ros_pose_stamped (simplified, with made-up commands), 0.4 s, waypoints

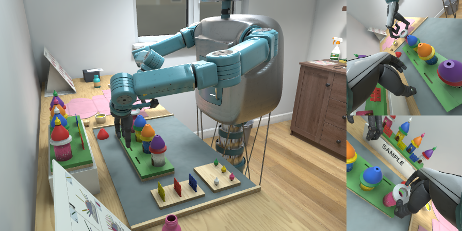R 493 -8 125, 0 1 -100, 100 0 0, 31, tips 15 15 110, 16 78 111, 6 45 63. L 587 228 125, 0 0 -100, 0 100 0, 60, tips 16 -9 125, 21 -84 126, 4 -84 126. Base. Camera 753 1012 520, -37 -85 -37, -92 40 -1
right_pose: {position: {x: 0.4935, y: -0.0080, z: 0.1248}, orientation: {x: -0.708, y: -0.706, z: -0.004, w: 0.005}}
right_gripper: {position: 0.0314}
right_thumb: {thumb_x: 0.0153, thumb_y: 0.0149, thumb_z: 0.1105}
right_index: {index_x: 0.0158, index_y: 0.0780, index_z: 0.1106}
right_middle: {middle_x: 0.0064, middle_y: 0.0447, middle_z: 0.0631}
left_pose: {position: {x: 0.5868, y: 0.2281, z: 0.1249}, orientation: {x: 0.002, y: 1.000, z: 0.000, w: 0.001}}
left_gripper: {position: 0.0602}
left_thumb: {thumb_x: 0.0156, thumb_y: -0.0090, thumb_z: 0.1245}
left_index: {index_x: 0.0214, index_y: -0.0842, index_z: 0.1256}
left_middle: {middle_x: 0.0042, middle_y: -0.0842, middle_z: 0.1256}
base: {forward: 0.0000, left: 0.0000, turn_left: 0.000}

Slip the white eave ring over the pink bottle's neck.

right_pose: {position: {x: 0.4944, y: -0.0095, z: 0.1149}, orientation: {x: -0.706, y: -0.705, z: -0.046, w: 0.045}}
right_gripper: {position: 0.0161}
right_thumb: {thumb_x: 0.0159, thumb_y: 0.0208, thumb_z: 0.1095}
right_index: {index_x: 0.0165, index_y: 0.0729, index_z: 0.1096}
right_middle: {middle_x: 0.0064, middle_y: 0.0447, middle_z: 0.0630}
left_pose: {position: {x: 0.5868, y: 0.2280, z: 0.1249}, orientation: {x: 0.002, y: 1.000, z: 0.000, w: 0.001}}
left_gripper: {position: 0.0603}
left_thumb: {thumb_x: 0.0157, thumb_y: -0.0087, thumb_z: 0.1245}
left_index: {index_x: 0.0214, index_y: -0.0844, index_z: 0.1256}
left_middle: {middle_x: 0.0042, middle_y: -0.0836, middle_z: 0.1256}
